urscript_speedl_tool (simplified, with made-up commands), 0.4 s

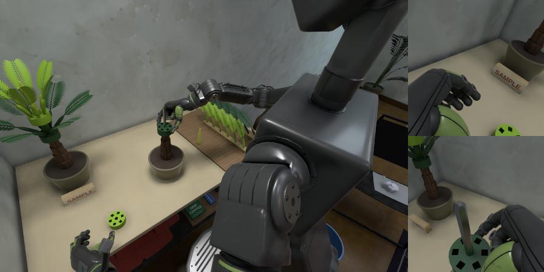R -106 489 597, -36 77 -53, -83 0 56, 36, tips 16 12 124, 15 80 125, 7 45 62, -11 43 56, -22 42 51. L -267 658 253, -5 57 82, 100 1 5, 58, tips 15 -11 124, 21 -83 126, 4 -83 125, -13 -84 122, -28 -85 109. Base. Camera 745, 6 66 75, 100 -9 0

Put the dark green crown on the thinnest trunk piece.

right: speedl(in_tool([-0.005, -0.003, 0.007, 0.01, 0.02, 0.01]), a=5)
right: rq_move(200)
right: set_thumb([0.000, 0.000, 0.000])
right: set_index([0.000, 0.000, 0.000])
right: set_middle([0.000, 0.000, 0.000])
right: set_ring([0.000, 0.000, 0.000])
right: set_little([0.000, 0.000, 0.000])
left: speedl(in_tool([0.000, 0.001, -0.001, 0.00, 0.00, 0.00]), a=5)
left: rq_move(101)
left: set_thumb([0.000, 0.000, 0.000])
left: set_index([0.000, 0.000, 0.000])
left: set_middle([0.000, 0.000, 0.000])
left: set_ring([0.000, 0.000, 0.000])
left: set_little([0.000, 0.000, 0.000])
set_base([0.000, 0.000, 0.000])
